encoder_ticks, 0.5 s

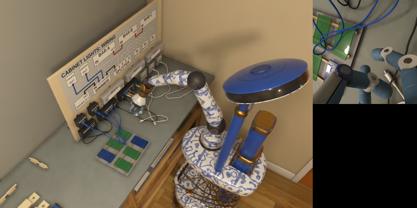R joints -12 22 -7 103 45 46 75, 563 176 115, 24 50 -83, -8 -84 -53, 29, tips 0 28 103, 17 10 146, -17 10 146. Torso joints 477. Base. Camera -148 904 1360, 38 -53 -76, -82 -57 0
1907,2296,1965,3218,2564,2570,2901,29,0,28,103,17,10,146,-17,10,146,477,0,0,2048

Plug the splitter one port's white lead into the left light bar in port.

1878,2339,1953,3266,2676,2514,2981,28,0,28,103,17,10,146,-17,11,146,477,0,0,2048
